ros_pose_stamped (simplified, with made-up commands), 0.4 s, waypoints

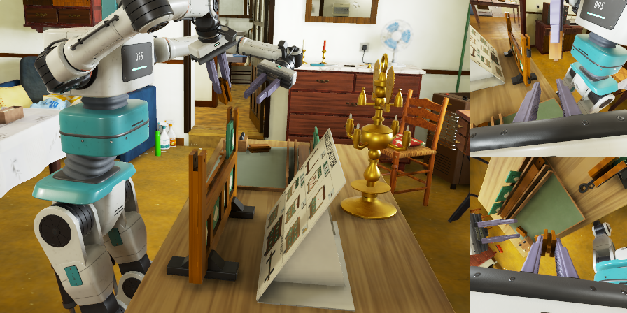R 362 105 321, 9 48 -87, -62 -66 -43, 24. L 431 237 274, -38 -82 -42, -92 29 25, 36. Base. Camera 725 -1309 546, -21 93 -29, 97 23 3
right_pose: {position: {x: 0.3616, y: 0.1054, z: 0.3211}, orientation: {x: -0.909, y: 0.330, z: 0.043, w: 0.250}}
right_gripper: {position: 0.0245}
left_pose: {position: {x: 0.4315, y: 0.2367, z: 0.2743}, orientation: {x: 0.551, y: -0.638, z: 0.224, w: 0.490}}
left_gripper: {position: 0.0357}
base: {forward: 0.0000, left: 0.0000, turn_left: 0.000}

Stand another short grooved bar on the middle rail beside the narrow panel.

right_pose: {position: {x: 0.3533, y: -0.0279, z: 0.3217}, orientation: {x: -0.856, y: 0.498, z: 0.028, w: 0.139}}
right_gripper: {position: 0.0012}
left_pose: {position: {x: 0.4505, y: 0.3640, z: 0.2209}, orientation: {x: 0.672, y: -0.651, z: 0.153, w: 0.317}}
base: {forward: -0.0001, left: 0.0000, turn_left: 0.000}
